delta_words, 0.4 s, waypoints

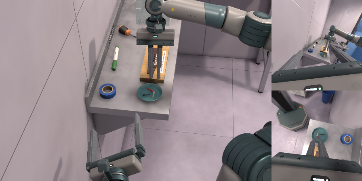R 34 945 982, -3 93 -36, -100 0 9, 14. L -91 843 666, -5 7 100, 91 -41 7, 128. Camera 1014, -3 72 69, 100 4 0

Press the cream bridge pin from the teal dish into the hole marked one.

R left 5 down 36 near 34 tipnear 12 tipleft 1 L right 0 tipaway 0
